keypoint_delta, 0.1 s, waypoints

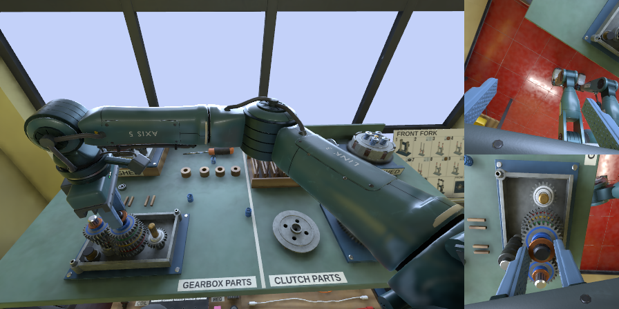R -238 347 246, 0 100 1, 30 1 -95, 32. L -445 217 60, 0 100 -1, 94 0 34, 110. Base. Head -20 38. Camera 487, 0 61 79, 100 0 0

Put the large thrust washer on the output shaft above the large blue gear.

R501513501508499467488499529 L501500500499499501499499501 B500500500 E503500
